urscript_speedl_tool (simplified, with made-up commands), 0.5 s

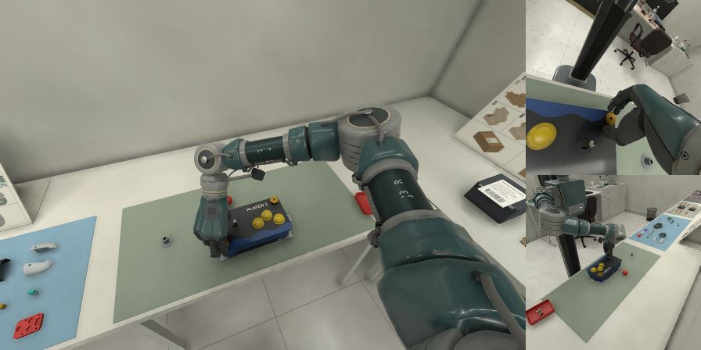R -103 541 282, -1 100 0, -5 0 -100, 29, tips 15 25 124, 24 69 125, 7 69 125, -10 41 62, -21 39 57. Base. Head -20 46. Camera 604, 0 72 69, 100 0 0

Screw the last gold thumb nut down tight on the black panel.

speedl(in_tool([0.000, 0.001, 0.000, -0.01, -0.01, -2.20]), a=5)
rq_move(177)
set_thumb([0.000, 0.000, 0.000])
set_index([0.000, 0.000, 0.000])
set_middle([0.000, 0.000, 0.000])
set_ring([0.000, 0.001, 0.005])
set_little([-0.001, 0.000, 0.006])
set_base([0.000, 0.000, 0.000])
set_head([0.00, 0.00])
